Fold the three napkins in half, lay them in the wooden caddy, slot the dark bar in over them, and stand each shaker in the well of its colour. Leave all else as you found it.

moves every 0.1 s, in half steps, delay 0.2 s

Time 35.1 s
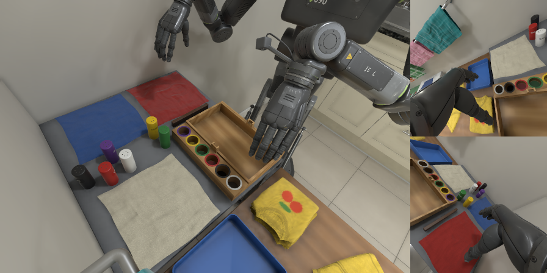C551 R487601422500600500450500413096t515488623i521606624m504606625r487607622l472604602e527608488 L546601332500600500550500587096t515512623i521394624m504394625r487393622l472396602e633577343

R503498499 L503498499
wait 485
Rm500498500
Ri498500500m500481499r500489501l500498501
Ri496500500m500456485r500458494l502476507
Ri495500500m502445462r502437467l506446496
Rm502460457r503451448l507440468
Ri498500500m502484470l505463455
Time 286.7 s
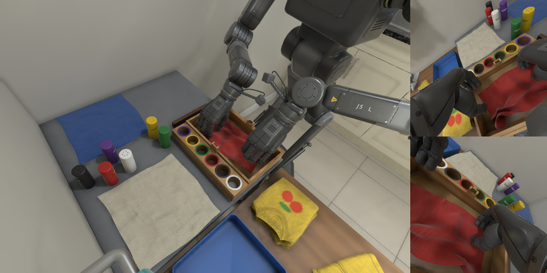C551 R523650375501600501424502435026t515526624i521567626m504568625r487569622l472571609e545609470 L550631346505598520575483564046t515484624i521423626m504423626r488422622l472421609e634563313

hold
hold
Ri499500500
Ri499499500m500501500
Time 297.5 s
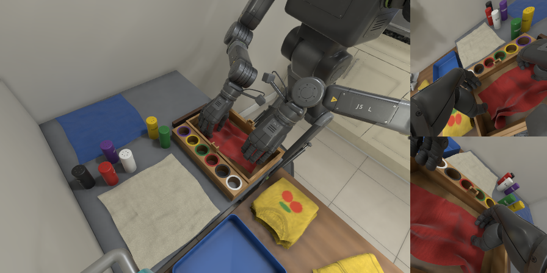C551 R523650375501600501424502435027t515526624i521568626m504568625r487569622l472571609e545609470 L550631346505598520575483564046t515484624i521423626m504423626r488422622l472421609e634563313

hold
hold
R501494503497500498500
R500486504493500496500t500499500i500501501m500501501
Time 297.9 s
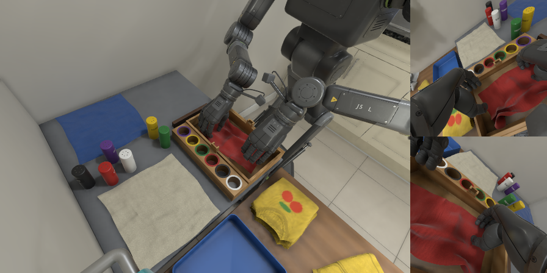C551 R523650375501600501424502435027t515526624i521568625m504568625r487569622l472571609e545609470 L550631346505598520575483564046t515484624i521423626m504423626r488422622l472421609e634563313

R500480504490500494500i500500501
R501478506488500492500t500498500i500501500m500502500r500502500l500502500
R501480506487500491500
R500480507486500489500t500498500i500502500m500502500r500503500l500503500 Lt500501500i500499500m500499500r500499500l500498500
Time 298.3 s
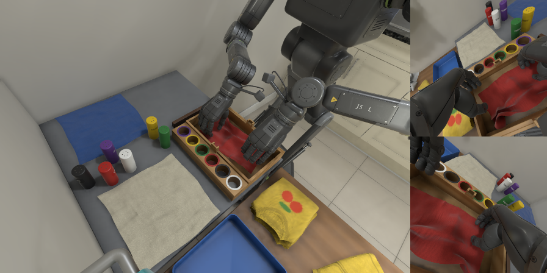C551 R523647375505600496424501435028t515525624i521569626m504569626r487569622l472571609e545609471 L550631346505598520575483564046t515484624i521423626m504423626r488422622l472421609e634563313

R500480507484500488500t500498500 L500500504
R499480509483500486500t500497500i500503500m500503500r500502500l500503500 L500504504496500500500t500502500i500498500m500498500r500497500l501497500
R499484509483500486500t500497500r500502500 L500508507t500503500i500497500m500498500
R498484511483500486500i500502500m500502500 L500512507493498500500
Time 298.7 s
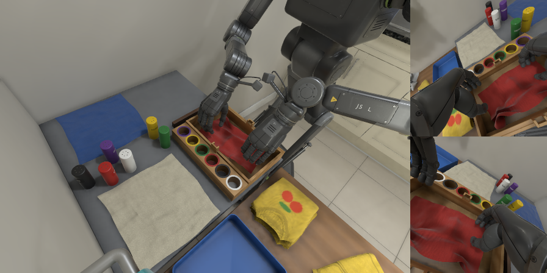C551 R524644376512598486424501435033t515523624i521571625m504571625r487572622l472574609e545610476 L550631346505598520575483564047t515484624i521422626m504422626r488422622l472419609e634563313

R500484512484500485500t500497500i500503500m500503500r500503500l500503500 L500516507493498500500t500503500i500497500m500497500r500497500l500497500
R500482512484500485500 L499518509491498499500r500498500l500498500
R497482512485500486500t500496500i500503500m500503500r500503500l500503500 L497520508491498499500t501503500i500497500m500497500r500497500l500498500
R499482513484500488500i500502500m500502500 L497522508493498500500l500499500
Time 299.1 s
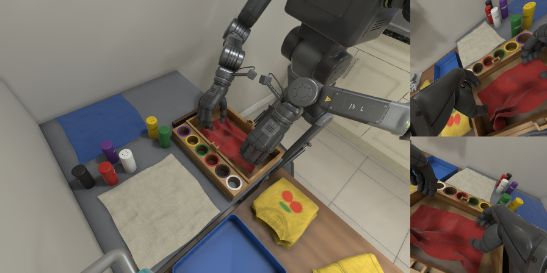C551 R524641377522594475424501435039t515520624i521574625m504574625r487575622l472577610e545610481 L550634347505599515574486566054t514488624i521419626m504419626r488418622l473416609e632566314

R499480513486500489500t500497500i500503500m500503500r500503500l501503500 L498522506494498498500l500499500
R501480513488500490500 L498522506494498498500t500501500i500499500m500499500r500499500l500499500
R500480512491500492500t500498500i500502500m500502500r500503500l500502500 L500520504494496498500
R500486512494500494500 L500520504496496500500
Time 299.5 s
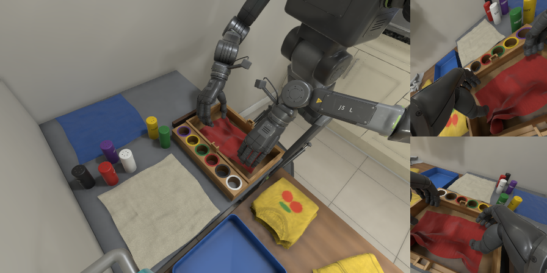C551 R524637379530589466424501435046t515516624i521577625m504578625r487578622l472580610e545610486 L550639348506599511573489567058t515490624i521416626m504417626r488416622l473414609e629569316

R500490507495500497500i500501500m500501500 L500518504496498500500
L498516503496498500500
L499512502
L500510500
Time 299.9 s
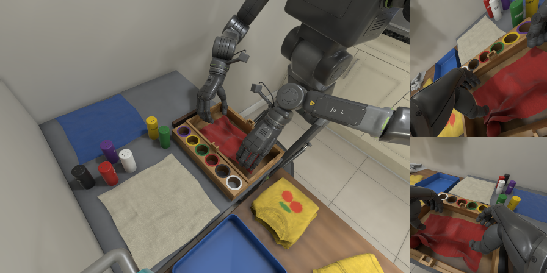C551 R524635380533586462424501435049t514515624i521579625m504579625r487580622l472581610e545610489 L549644348506600507572490569059t515490624i521416626m504416626r487416622l472413609e627572317

L502510501
L501512503498500499500
L501514503
L501512503
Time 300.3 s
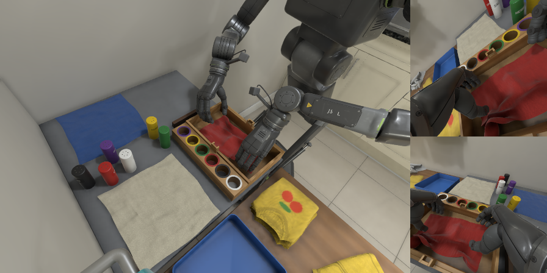C551 R524635380533586462424501435049t514515624i521579625m504579625r487580622l472581610e545610490 L549646348506600507571491570059t515490624i521416626m504416626r487416622l472413609e627574318

L501510503
L501508503
L501506503e496498500
hold
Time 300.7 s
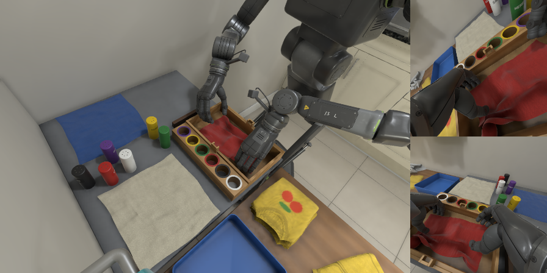C551 R524635380533586462424501435049t514515624i521579625m504579625r487580622l472581610e545610490 L549649348507600506571491570059t515490624i521416626m504416626r487416622l472413609e626575319

L502502501m500499500
hold
L502502501500500500500
hold
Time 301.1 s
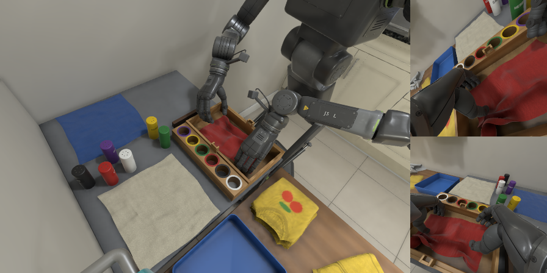C551 R524635380533586462424501435049t514515624i521579625m504579625r487580622l472581610e545610490 L549649348506600506571491570059t515490624i521416626m504417625r487416622l472413609e626575319

hold
Li500499500
Lm501498500
hold
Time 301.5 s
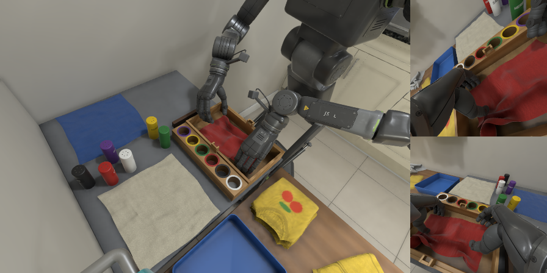C551 R524635380533586462424501435049t514515624i521579625m504579625r487580622l472581610e545610490 L549649348506600506571492570059t515490624i521416625m504416625r487416622l472413609e626575319

hold
Li500498500m500499500
hold
hold
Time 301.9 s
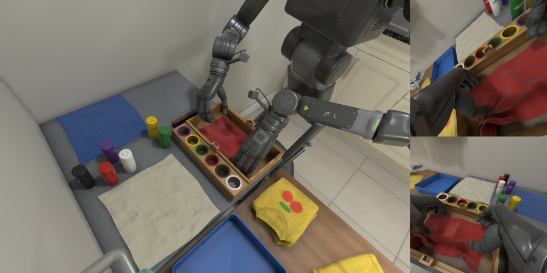C551 R524635380533586462424501435049t514515624i521579625m504579625r487580622l472581610e545610490 L549649348506600506571492570059t515490624i521416625m505415625r487416622l472413609e626575319

hold
Li501498500
Lm499500500
hold
